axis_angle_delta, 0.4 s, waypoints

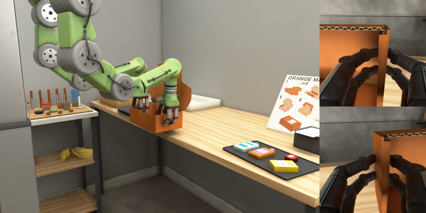R 508 -52 886, 0 13 -99, 0 99 13, 3, tips 18 1 143, 18 20 144, -18 21 144, -18 2 143. L 504 174 884, -1 -12 -99, 0 99 -12, 3, tips 18 26 145, 18 6 142, -18 7 142, -18 27 145. Base. Camera -162 -1004 1211, 54 82 -21, 83 -55 -1

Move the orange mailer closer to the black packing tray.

right position: -0.3 -0.1 0.0; rotation: -0.56 -0.36 -0.75 0.2; gripper: 0.0; thumb: 0.0 1.6 -1.1; index: 0.0 -3.1 -1.4; middle: 0.0 -3.0 -1.4; ring: 0.0 2.9 -2.2
left position: -0.2 0.4 0.2; rotation: 0.46 0.35 -0.82 0.3; gripper: 0.0; thumb: 0.0 -1.9 -0.7; index: 0.0 3.0 -2.5; middle: 0.0 2.8 -2.3; ring: 0.0 -3.1 -1.3
base: 3.0 -3.6 0.0
